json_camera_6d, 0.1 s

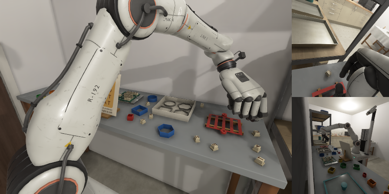R 372 79 564, 14 89 44, 31 38 -87, 8, tips 24 45 154, 25 88 157, 9 62 105, -14 57 94, -30 55 85. Base. Camera 1189, -2 -92 -39
{"arm": {"position": [0.372, 0.079, 0.564], "rotation": [0.940, -0.257, 0.223, 0.311, 0.384, -0.869], "gripper": 0.008, "thumb": [0.024, 0.045, 0.154], "index": [0.025, 0.088, 0.157], "middle": [0.009, 0.062, 0.105], "ring": [-0.014, 0.057, 0.094], "little": [-0.030, 0.055, 0.085]}, "base": [0.000, 0.000, 0.000]}

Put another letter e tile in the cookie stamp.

{"arm": {"position": [0.395, 0.091, 0.554], "rotation": [0.988, -0.152, -0.028, 0.035, 0.396, -0.918], "gripper": 0.008, "thumb": [0.024, 0.045, 0.154], "index": [0.025, 0.087, 0.157], "middle": [0.009, 0.062, 0.105], "ring": [-0.014, 0.058, 0.093], "little": [-0.030, 0.055, 0.084]}, "base": [0.000, 0.000, 0.000]}
